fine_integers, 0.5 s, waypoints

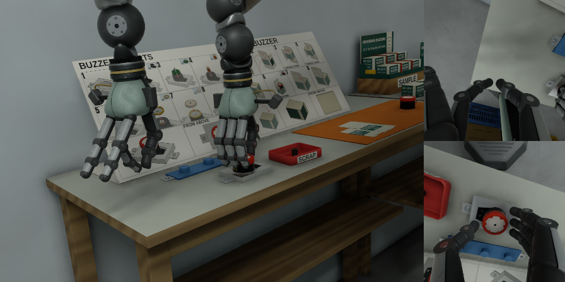R 443 -10 45, 0 1 -100, -10 99 1, 56, tips 0 -37 145, 23 36 146, 0 36 147, -23 35 146. L 503 228 96, -1 0 -100, 0 -100 0, 4, tips 0 12 145, 23 -101 130, 0 -10 147, -23 -101 131. Base. Camera -58 764 318, 58 -78 -25, -81 -58 -9
44261,-1012,4549,1568,-31334,-164,5581,0,-3731,14499,2303,3566,14619,0,3619,14694,-2303,3515,14613,50338,22803,9554,31388,-78,-184,410,0,1187,14480,2303,-10127,13045,0,-994,14664,-2303,-10094,13073,0,0,0

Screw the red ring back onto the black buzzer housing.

44471,-860,4580,17122,-26278,29,5627,0,-3835,14500,2303,3601,14623,0,3582,14690,-2303,3549,14617,50340,22838,9526,31388,-80,-188,410,0,1154,14482,2303,-10254,12948,0,-946,14671,-2303,-10310,12893,5,-15,1
